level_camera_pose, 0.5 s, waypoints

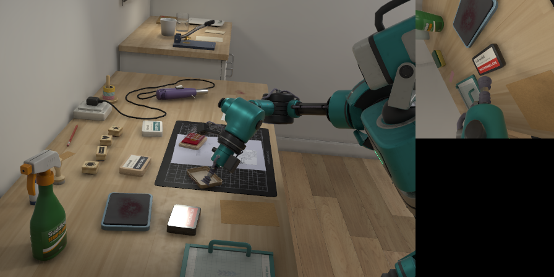R 32 546 994, -49 79 -37, 32 56 77, 40. Camera 637, 3 40 92, 100 -7 0
R508636498451579463532556577040

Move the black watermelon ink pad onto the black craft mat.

R498648491481598490545518587000
